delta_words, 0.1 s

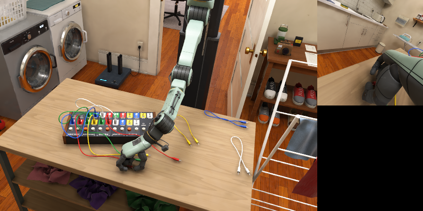R -64 989 819, -9 98 -20, -97 -13 -19, 13, tips 22 33 129, 23 79 131, 8 52 90, -13 48 80. Base. Camera 993, 4 60 80, 100 -6 0

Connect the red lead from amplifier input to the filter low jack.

R left 3 up 13 away 5 ccw 4 open 1t500500500i500500500m500500501r500500500 B500500500
